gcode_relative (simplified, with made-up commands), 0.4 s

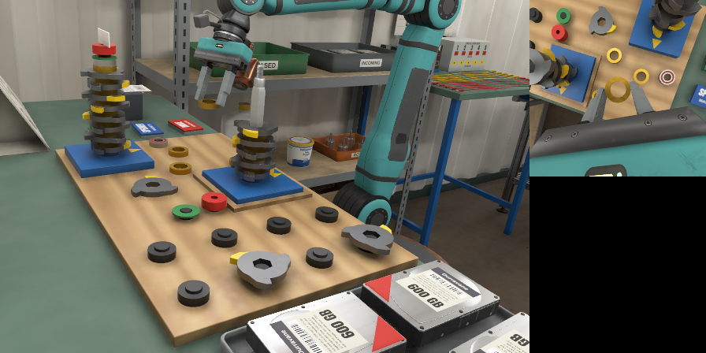R 564 117 1008, 33 29 -90, 66 -75 0, 43. Camera 833 1107 1255, -35 -86 -38, -93 35 8

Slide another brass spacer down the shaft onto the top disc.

G91 G1 X-24.0 Y67.0 Z79.7 A0.0 B0.0 C0.0 S30.3
